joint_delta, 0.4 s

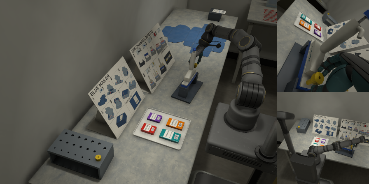R joints 84 62 48 59 -6 84 -108, 363 -369 152, 1 -1 -100, 53 85 0, 30, tips 13 17 104, 20 60 105, 5 60 105. Torso joints 572. Base. Camera 172 975 991, 30 -72 -63, -92 -39 2

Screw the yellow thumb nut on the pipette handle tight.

R376595486279416719311501t500500500i500499500m500500500 B500500500
